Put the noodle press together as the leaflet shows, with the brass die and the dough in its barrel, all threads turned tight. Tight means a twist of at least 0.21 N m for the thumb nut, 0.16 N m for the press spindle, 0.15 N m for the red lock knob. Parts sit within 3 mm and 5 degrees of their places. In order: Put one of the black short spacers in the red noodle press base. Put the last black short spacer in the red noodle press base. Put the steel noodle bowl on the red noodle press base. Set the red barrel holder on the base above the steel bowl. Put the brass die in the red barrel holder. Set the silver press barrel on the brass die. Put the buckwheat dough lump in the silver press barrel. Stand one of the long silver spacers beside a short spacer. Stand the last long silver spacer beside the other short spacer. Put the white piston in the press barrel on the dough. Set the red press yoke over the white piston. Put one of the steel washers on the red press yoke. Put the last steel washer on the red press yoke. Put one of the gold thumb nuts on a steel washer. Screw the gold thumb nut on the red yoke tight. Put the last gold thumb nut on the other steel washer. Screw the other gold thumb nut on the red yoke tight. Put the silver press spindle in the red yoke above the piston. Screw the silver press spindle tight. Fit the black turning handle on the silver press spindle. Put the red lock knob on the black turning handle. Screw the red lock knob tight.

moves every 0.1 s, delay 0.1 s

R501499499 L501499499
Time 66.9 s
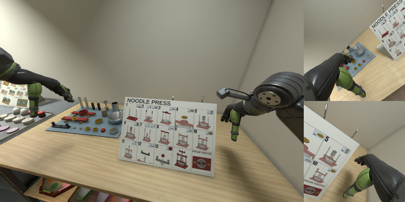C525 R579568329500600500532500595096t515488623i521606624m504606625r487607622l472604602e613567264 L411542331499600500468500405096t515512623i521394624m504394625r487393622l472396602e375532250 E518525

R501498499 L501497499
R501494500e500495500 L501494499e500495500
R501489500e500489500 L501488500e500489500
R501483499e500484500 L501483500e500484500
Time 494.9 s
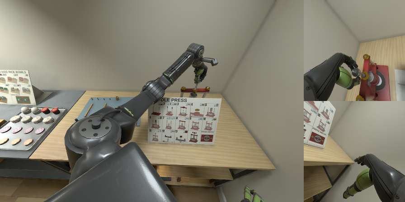C543 R588644253545582535564443551096t515488623i521606624m504606625r487607622l472604602e590605160 L576587395499600500434500425030t516476624i524431625m506430625r490459561l478459554e504574342 E551543

L501498499500444501500
L500498499500454501500t499496500m500505500
L499498498501495501500t501496499i499501499m500501499
L498498498501535501500t502490498i499504499m499504498r500500498l500500498
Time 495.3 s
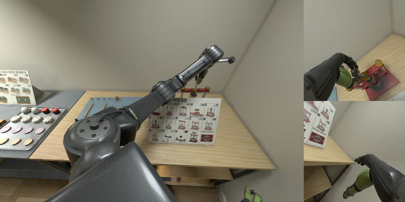C543 R587644253545582535564443551096t515488623i521606624m504606625r487607622l472604602e589605161 L577587395499600500490500401024t515473624i524435625m506433626r490460566l479461559e512571338 E551543

L497499499500553500500t502485496i499507498m500508497r500500497
L497498500500556499500i499508498m500508497r500500497l501500497
L498498500500555499500t499485495i498509497m500510496r500500497
L499498500500553500500t499489497i499507498m500507498l500500499
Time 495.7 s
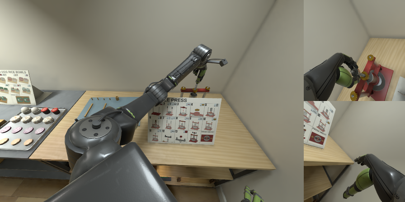C543 R588644253545582535564443551096t515488623i521606624m504606625r487607622l472604602e590605160 L577587394499600501427500431021t517471624i524435625m506434625r490460563l479461557e503574342 E551543

L499498500500545500500t500497500i500502500m500502500r500500501l500500501
L499498500500537499500t500501500i500498500m500498500
L499498500500533499500t499503500i500496500m500496500l500500501
L499498500500513499500
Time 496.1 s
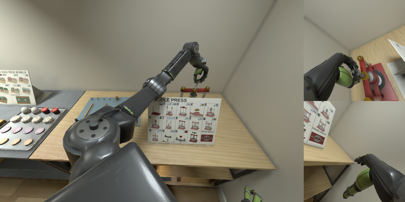C543 R588644253545582535564443551096t515488623i521606624m504606625r487607622l472604602e590605161 L576587395500600501401500489024t518473624i524434625m506433625r491460563l479461557e506563343 E551543

L500498498500487499500t499501500
L499500498500472500500
L499499498500464500500
R499499499 L499499498500455500500i500499500r500500501l500500501
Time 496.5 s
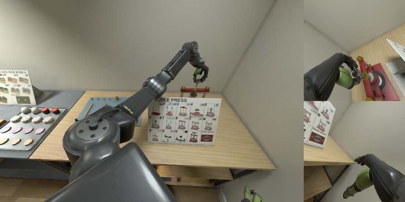C543 R588644253545582535564443551096t515488623i521606624m504606625r487607622l472604602e590605160 L576587395500600501408500461029t517475624i524431625m506430625r491460564l479461557e502571343 E551543

L500499498499448500500t499501500r500500502
L501499498499445500500l500500502
L502499498500445501500t498495500i499505500m500505500
L502498499500445501500t499495500
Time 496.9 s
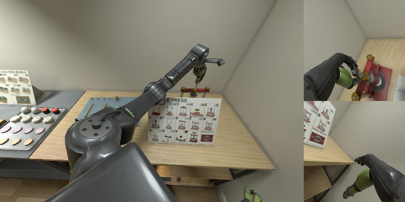C543 R588644253545582535564443551096t515488623i521606624m504606625r487607622l472604602e590606161 L577587395500600500454500411029t516475624i524431625m506431625r491460565l479461559e508574340 E551543

L500498499501461501500t499498500i500502500m500502500
L499498498501504501500t501494498i500500499m500501498
L498499499500540500500t502488496i499503498m500505497r500500498l500500497
L496499500500554500500t502487496i499505498m500508497r500500497l501500497
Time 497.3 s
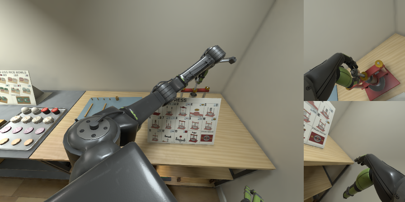C543 R587644253545582535564443551096t515488623i521606624m504606625r487607622l472604602e589606161 L577587395499600500477500403023t515472624i524434625m506432625r491460565l479461559e508574339 E551543

L497498500500556500500t500487497i499505499
L498498501500555500500t498487496i499506499m500508497r500500497l501499498
L499498501500551499500t498492498i500504499m500505498r500500499l500500499
L499498501500543499500t500499500i500500499m500501500r500500501l500500501
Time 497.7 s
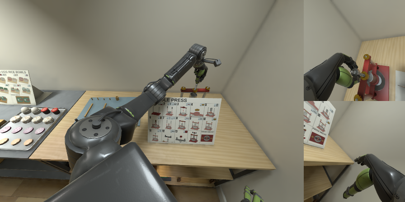C543 R588644253545582535564443551096t515488623i521606624m504606625r487607622l472604602e590606161 L577587395498600501413499450021t518471624i523435625m506434625r491460562l479460556e503572343 E551543

L499498501500536499500t500501500i500497500m500498500
L499498501499531499500m500497500l500500501
L499498500499509499500m500498500
L500498498500483499500
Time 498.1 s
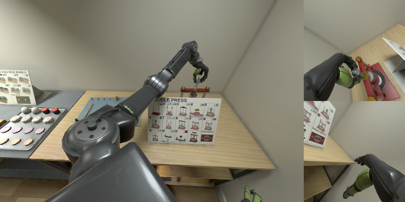C543 R588644253545582535564443551096t515488623i521606624m504606625r487607622l472604602e590606161 L577587395500600501400500497026t518473624i524432624m506432625r491460563l479461557e506563343 E551543

L499499498500470500500i500501500
L499498497500463500500t500499499
L500499497500454500500
L501499498500447500500t501499499
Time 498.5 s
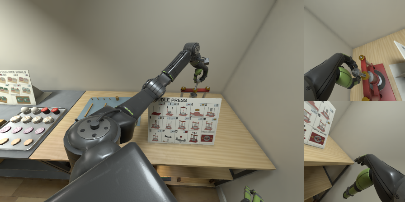C543 R588644253545582535564443551096t515488623i521606624m504606625r487607622l472604602e590606160 L576587395499600501418500442026t517473624i524432625m506431625r491460563l479461557e502574343 E551543

L501499498500445500500i500502500
L501499499500445500500t498503501i500497501m500504501r499500503l500500503
L501498499500445501500
L500498499500469501500i500499500m500501500
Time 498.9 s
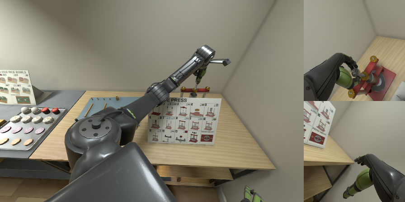C543 R588644253545582535564443551096t515488623i521606624m504606625r487607622l472604602e590606161 L577587395500600500477500403028t516475624i524431625m506433626r490460565l479461559e513572337 E551543

L499498498500513501500t500494499i500505499m500502498r500499500l501500500
L497499499500544500500t500487497i499508498m500506497r500500497l500500497
L496499500500554500500t501483496i499508498m500508497l501500497
L498498500500555500500t500488497i499505499m500506498r500500497
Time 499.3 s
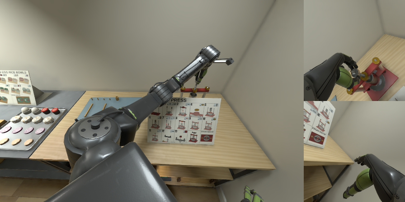C543 R587644253545582535564443551096t515488623i521606624m504606625r487607622l472604602e590606161 L577587395499600501454500411022t516472624i523435624m506434625r490460564l479461558e505575341 E551543

L499498500500556499500t499487497i499506499m500507498r500500497l501499498
L499498500500551499500t499494498i500503499m500503499r500500499l500500499
L499498500500541499500t500500499i500500499m500499500r500500501l500500501
L499498500499535499500t500502500i500498500m500498500r500500502
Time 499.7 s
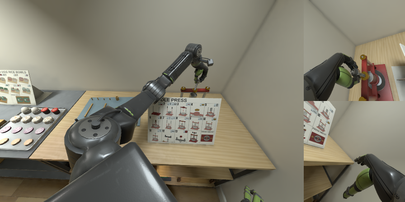C543 R588644253545582535564443551096t515488623i521606624m504606625r487607622l472604602e590606161 L577587395499600502405500469023t517472624i524435625m506434625r490460562l479460556e504569343 E551543

L499498500499527499500t499501500
L500498499500502500500e499493501
L500499498500479500500e489520502
L499499497500469499500e493530499
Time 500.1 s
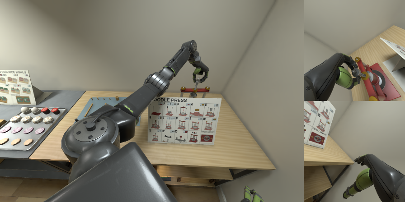C543 R588644253545582535564443551096t515488623i521606624m504606625r487607622l472604602e590606161 L577587395499600501401500488027t517474624i524433625m506432625r490460564l479460557e503567344 E551543

L499499498500461500500t500498500
L500499498500452501500t500499500
L500499498500446500500
L501499498500445500500t498500500m500502500r500500503l500501503
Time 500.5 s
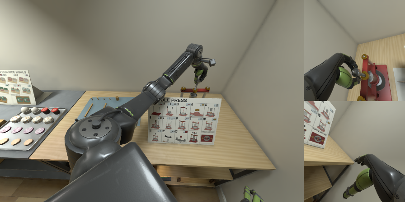C543 R588644253545582535564443551096t515488623i521606624m504606625r487607622l472604602e590606161 L576587395499600501428500431026t517474624i524432625m506432625r490460564l479460557e504575341 E551543

L501499499500445500500t498502500i500503500m500504500
L500498499500446501500
L500498499500478501500i500503501m500499500
L499498498501522501500t501495500i500499500m500502499r500499499l500500499
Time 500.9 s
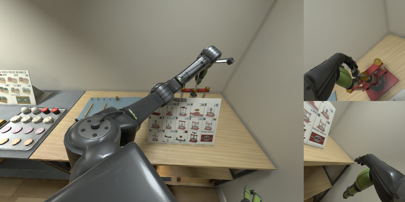C543 R588644253545582535564443551096t515488623i521606624m504606625r487607622l472604602e590606161 L577587395499600500496500400026t515475624i524434625m506434626r490460566l479461560e514571336 E551543

L497499499500548500500t501488498i499503499m500506498r500500497l501500497
L497499499500554500500t502483496i499505498m500509497
L498499500500555500500t500486496i499506498r500500497l501499497
L499499500500555499500t499485496i499508498m499510497r500500497l501500497
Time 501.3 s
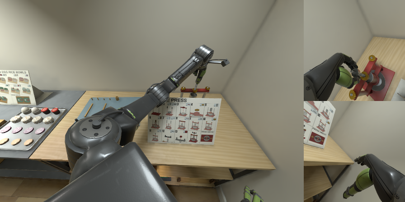C543 R588644253545582535564443551096t515488623i521606624m504606625r487607622l472604602e590606160 L577587395498600501426500432022t517471624i523435625m507434625r490460563l479461557e504575341 E551543

L499499500499549499500r500500497l501500498
L499498500500540499500t498485496r500500497l500500498
L499499501500534499500r500500497l500500498
L499499501500528500500
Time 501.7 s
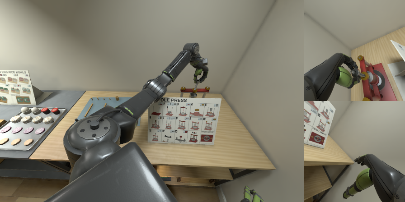C543 R588644253545582535564443551096t515488623i521606624m504606625r487607622l472604602e590606161 L577587395500600502401500483021t517472624i523436625m506435625r490460560l479461554e505566343 E551543

L499499500500515500500t497484495i500506498m500508497r500499498l500499498
hold
hold
Lr499499499l500499499
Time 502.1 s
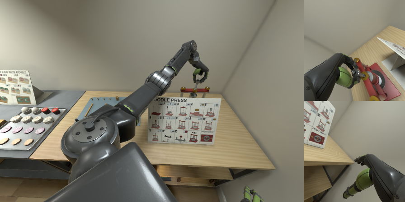C543 R588644253545582535564443551096t515488623i521606624m504606625r487607622l472604602e590606161 L577587395500600501400500503021t517472624i524436625m506435625r490459558l479460552e508560343 E551543

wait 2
Lt496484496r500499499l500499499
Lt496485496
L499499500500491500500t498493498i499503499m500504498
L499499500500477500500t501500500i500499500m500499500r500501501l500501501
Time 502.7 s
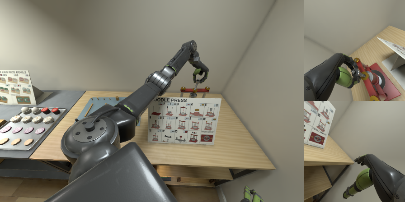C543 R588644253545582535564443551096t515488623i521606624m504606625r487607622l472604602e590606161 L577587395500600501400500501022t517472624i524436625m506435625r490458556l478458551e507563343 E551543

L499498500500468499500t501502500i500497500m500498500
L499498499499461499500t501503500i500496500m500497500
L499499498499455500500i500498500
L499498498500453500500
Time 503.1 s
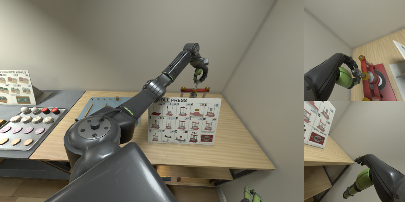C543 R588644253545582535564443551096t515488623i521606624m504606625r487607622l472604602e590606160 L576587395500600501412500452028t517475624i524432625m506432625r490459557l478459552e503574342 E551543

L501498497500452500500m500498500r500500502l501500501
L501499498500452501500t499500500i500499500r500500504
L501498499500451501500t498497500i499502501m500504500r500501508l501502508
L500498499500451501500t498495500i499503501m500505500
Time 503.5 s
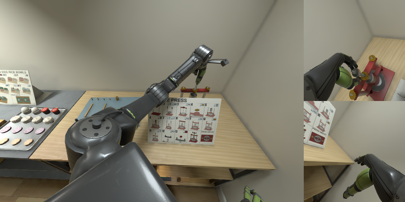C543 R588644253545582535564443551096t515488623i521606624m504606625r487607622l472604602e590606161 L577587395499600501467500406030t517476624i524431625m506430625r490459560l478459553e511574338 E551543

L499498498500454501500i500504500m500505500
L499498498500485501500i500501499m500501499l500500501
L499498498500524500500t502491498i500503499m500504498r500499498l500499498
L497499499500547500500t502486496i499507498m500508496r500500497l501500497
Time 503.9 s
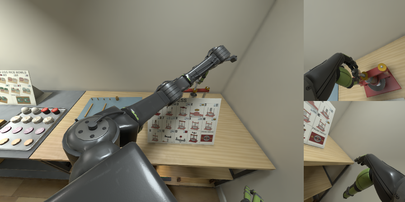C543 R587644253545582535564443551096t515488623i521606624m504606625r487607622l472604602e589606161 L576587395499600500504500400024t515473625i524434625m506433626r490460566l479461559e514571336 E551543

L497499499500553500500t501485496i499508498m500509497r500500497l501500497
L498498499500555500500t500485496i499509498m500510497r500500497l501500497
L499498499500555499500t499486496m500509497
L499498499499554499500t500493498i499504499m500504498r500500499l500500499
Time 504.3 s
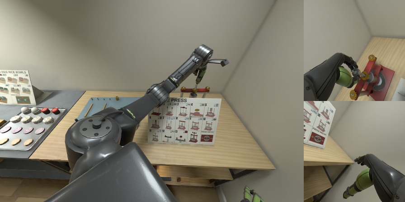C543 R588644253545582535564443551096t515488623i521606624m504606625r487607622l472604602e590606160 L576587394498600501431500427021t517471624i524434625m506434625r490460562l479461555e504576341 E551543

L499498499499552499500t501500500i500499500m500499500r500500502l500500502
L499498499500532499500t500502500i500497500m500497500
L499498498500493499500t500503500i500497500m500497500
L500498498500462500500t499502500
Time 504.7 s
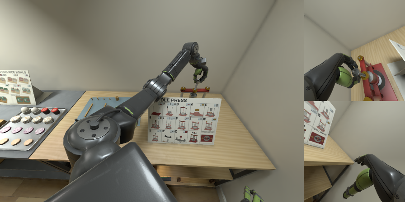C543 R588644253545582535564443551096t515488623i521606624m504606625r487607622l472604602e590606160 L576587395500600501403500474026t517473624i524432625m506432625r490460563l479461557e503571343 E551543

L500499498500448500500t499502500
L500499498500445500500r500500501l500500501
L501499498500445500500t499501500r500500502l500500502
L501499499500445500500t498496500i500505500m500505500r500500503l500500502
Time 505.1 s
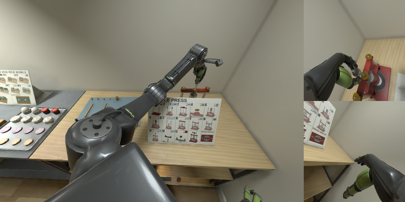C543 R588644253545582535564443551096t515488623i521606624m504606625r487607622l472604602e590606161 L576587395499600501448500415029t516475624i524430625m506431625r490460564l479461558e508576339 E551543

L501499499500445501500
L500498499500457501500t499499500i500501500m500501500
L499497498500496501500t501493498i499502499m500502499r500500499
L498498498500533501500t503487496i499505498m500506497r500500497l500500497
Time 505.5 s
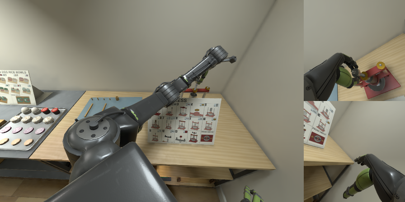C543 R587644253545582535564443551096t515488623i521606624m504606625r487607622l472604602e590606161 L577587395500600500511500401025t514473624i524433626m506432626r490460566l479461559e517570335 E551543

L497499500500550500500t502484496i499508498m500509497l501500497
L497499500500555499500t500486496m500508497r500500497
L498498500500556499500t499485496i499508498r500500497l501499498
L499498500500555500500t499489497i499506498m500506498r500500498l500500498
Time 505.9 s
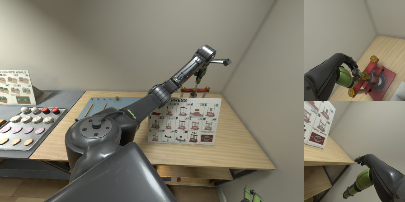C543 R588644253545582535564443551096t515488623i521606624m504606625r487607622l472604602e590606160 L576587394499600501433500426021t517470624i524434625m506433625r490460562l479460556e505576340 E551543

L499498500500553500500t500496499i499502499m500502499r500500501l500501500
L499498500500549499500t500501500i500499500m500499500l500501501
L499498499500517498500t500503500i500497500m500497500
L500498498500477499500
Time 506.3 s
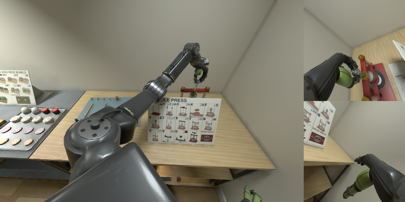C543 R588644253545582535564443551096t515488623i521606624m504606625r487607622l472604602e590606160 L576587395500600501403500475025t517473624i524432625m506432625r490460563l479461556e504570343 E551543

L499499498500454500500
L500498498500447500500r500500501l500500501
L501499498500445500500t499501500
L502499498500445500500t498500500m500501500r500500503l500500503
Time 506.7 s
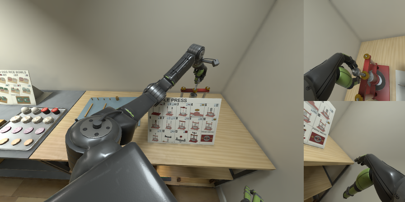C543 R588644253545582535564443551096t515488623i521606624m504606625r487607622l472604602e590606161 L576587395499600501438500422028t517474624i524431625m506430625r490460563l479461557e506576340 E551543

L501498499500445500500t498497500i500504500m500505500
L500498499500446501500
Lt500500501i500504500m500504500
L499498498501513501500t501497499i499500500m500501499e490504507
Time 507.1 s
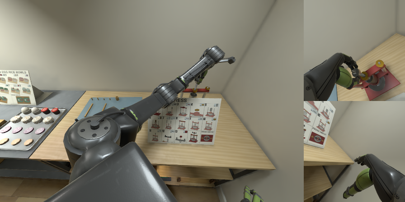C543 R588644253545582535564443551096t515488623i521606624m504606625r487607622l472604602e590606161 L577587395500600500511500401025t514473624i524434625m506433626r490460566l479461559e518569334 E551543

L498498499500543500500t502491498i499503499m500505498r500499498l500500499
L497499499500554500500t501485496i499506498m500508497r500500497l501500497
L498498499500555500500t500485496i499508498
L499498499500555500500t499485496i499509498m500509497r500500497l501499497
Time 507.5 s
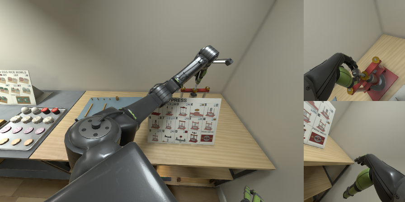C543 R588644253545582535564443551096t515488623i521606624m504606625r487607622l472604602e590606160 L576587394499600501451500413022t516471624i524434625m506434625r491460564l479461557e506576340 E551543

L499498499499555499500t500492498i499505499m500505498r500500499l500500499
L499498499499553499500t500499500i500500499m500501500r500500501l500500501
L499498499500538499500t501502500i500498500m500498500
L500498498500500499500t500503500i500497500m500497500
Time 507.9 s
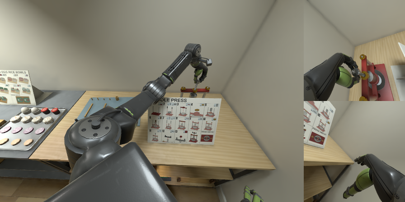C543 R588644253545582535564443551096t515488623i521606624m504606625r487607622l472604602e590606160 L576587395499600501403500476024t517472624i524432625m506433625r491460563l479461557e504569343 E551543

L500498498500466500500l500500501
L500498498500450500500i500499500
L500498498500446500500t499501500i500501500m500499500r500500501l500500501
L501499498500445500500t499502500i500501500r500500502l500500501
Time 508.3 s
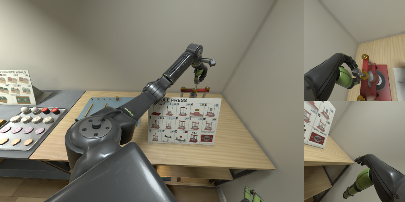C543 R588644253545582535564443551096t515488623i521606624m504606625r487607622l472604602e590606161 L576587395499600501429500430028t516474624i524431625m507431625r491460564l479461558e504576341 E551543

L501499499500445500500t499496500i500504500m500505500l500500502
L501499499500446500500
L500498499500452501500i500504500
L499498498501487501500t501496499i500501500m500502499
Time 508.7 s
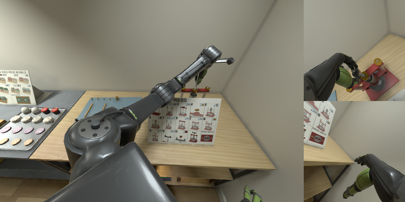C543 R588644253545582535564443551096t515488623i521606624m504606625r487607622l472604602e590606161 L577587395500600500502500400024t515473624i524434625m507433626r491460566l479461560e517569334 E551543

L498498498501527501500t502489497i499503499m499505497r499499498l500500498
L497499499500549501500t502484495i499506498m499509496r500500497l501500497
L497499500499554500500i499507498r500500497
L498498500499555499500t499485496i499509498m500509497r500500497l501499497
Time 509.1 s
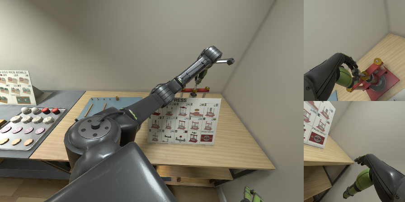C543 R588644253545582535564443551096t515488623i521606624m504606625r487607622l472604602e590606160 L576587394498600501463500407021t517470624i524434625m506434625r490460563l479461557e507576339 E551543

L499498499500555499500r500500497
L499498499500554499500r500500497l500500498
L499498500500552499500r500500497l500500498
L499498499500538499500
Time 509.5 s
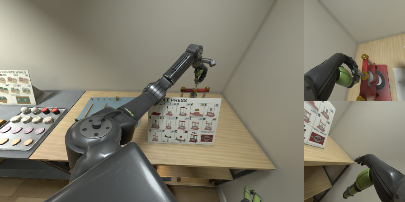C543 R588644253545582535564443551096t515488623i521606624m504606625r487607622l472604602e590606160 L576587395499600501404500472021t516470624i524434625m506434625r490460559l479460554e504571343 E551543

L499498499500517499500r500499498l500499498
hold
hold
L500498498500480500500t499490497i499506499m500506498
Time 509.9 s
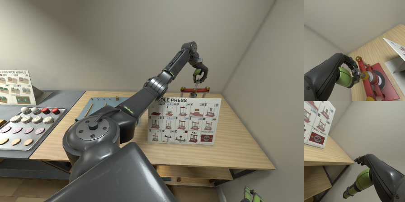C543 R588644253545582535564443551096t515488623i521606624m504606625r487607622l472604602e590606161 L576587395500600501401500487021t516471624i524434625m506434625r491459558l479459552e505567343 E551543

L500498498500459500500t500497499i500502499m500502499
L500498498500449500500t501501500i500498500m500499500
L500498498500446500500t501503500i500496500m500497500
L500498498500444500500t501503500
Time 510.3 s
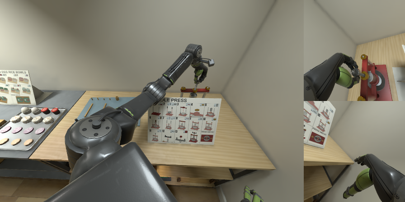C543 R588644253545582535564443551096t515488623i521606624m504606625r487607622l472604602e590606160 L576587395499600501426500433025t516472624i524433625m506432626r491459558l479459552e504576341 E551543

L501499498500445500500t499497500i499500500m500501500r500501507l500502507
L501499499500446501500t499494499i499503499m500504499r499501508
L501499499500448501500t499499500i500502500m500503500r499500507
L500498498500478501500t501498500
